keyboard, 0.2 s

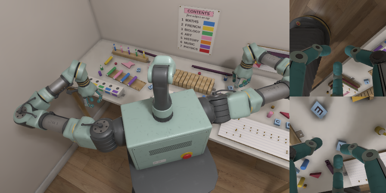R 463 867 755, -1 100 0, 25 0 -97, 28, tips 0 -39 147, 12 7 147, -11 7 146. L -361 780 629, 1 100 0, -69 0 73, 29, tips 0 23 147, 19 -11 147, -20 -11 147. Base. Camera 996, -8 77 63, 99 10 0

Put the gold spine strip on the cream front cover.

R> d29 s2 e8 x1
